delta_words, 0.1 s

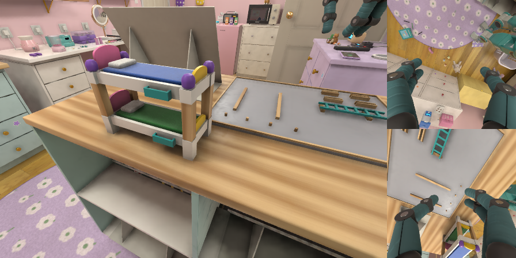R 299 26 401, 0 100 -2, 9 -2 -100, 50, tips 0 -34 146, 12 33 147, -12 33 147. L -409 -40 -232, 0 100 0, 100 0 -7, 112, tips 0 66 145, 12 -64 147, -12 -64 147. Base. Head -46 35. Camera 1057, 0 57 82, 100 0 0

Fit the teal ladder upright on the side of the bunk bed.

R right 59 down 11 away 1 cw 8 close 1t500501500i500500500m500499500 L right 0 open 1t500500500i500499500m500499500 B500500500
